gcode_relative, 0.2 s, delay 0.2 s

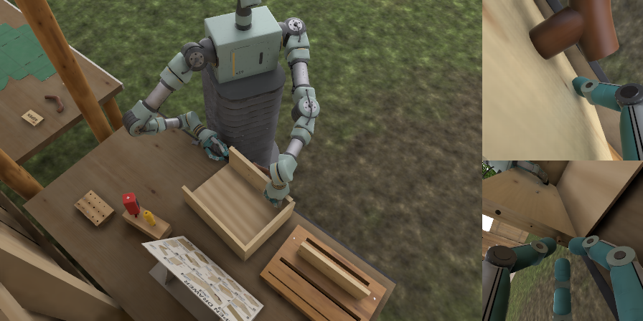R 296 -188 804, 90 40 -15, -14 -7 -99, 17, tips 0 -16 147, 14 8 147, -14 8 147. L 589 -60 821, 0 1 -100, -41 91 1, 11, tips 0 19 145, 5 -9 140, -4 -9 140. Base. Camera 1101 -432 2141, -48 20 -86, 35 94 2

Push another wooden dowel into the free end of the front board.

T1 G91 G1 X0.0 Y0.0 Z0.0 A0.0 B0.0 C0.0 S16.2
T2 G91 G1 X1.4 Y0.5 Z3.0 A0.0 B0.0 C0.0 S42.6
M100 (base) -0.3 -0.1 0.0
